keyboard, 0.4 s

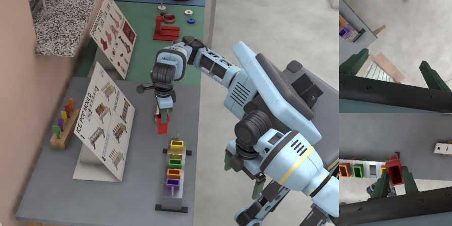R -3 1108 1176, -1 100 1, -21 -1 98, 28. L 224 952 752, 0 100 0, 55 0 -84, 110. Base. Camera 1316, 1 68 73, 100 -2 0

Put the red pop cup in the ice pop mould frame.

R> d42 f7 s67 e13 x8
